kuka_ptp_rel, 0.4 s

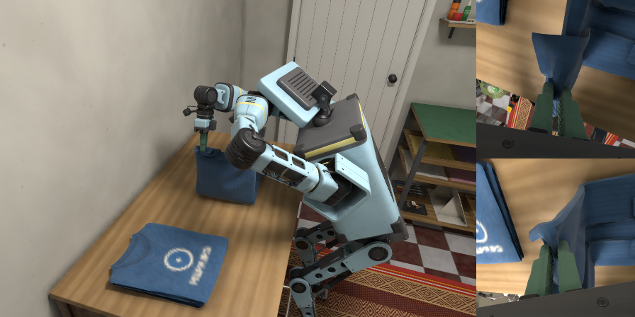R joints 136 -10 -77 44 102 -96 -124, 572 110 262, -2 26 -97, 1 -97 -26, 8. L joints 151 24 -87 112 120 -108 90, 378 105 263, 0 26 -97, 1 -97 -26, 8. Torso joints 346. Base. Camera 189 1147 899, 19 -83 -53, -97 -24 3

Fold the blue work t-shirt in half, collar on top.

R: PTP_REL {A1 0.04, A2 -0.20, A3 -0.03, A4 -0.27, A5 -0.02, A6 -0.02, A7 -0.08}
R: GRIP(6.0)
L: PTP_REL {A1 -0.02, A2 0.16, A3 0.01, A4 0.11, A5 -0.02, A6 0.01, A7 -0.04}
L: GRIP(6.4)
SET_base({forward 0.0, left -60.7, turn_left 0.00})
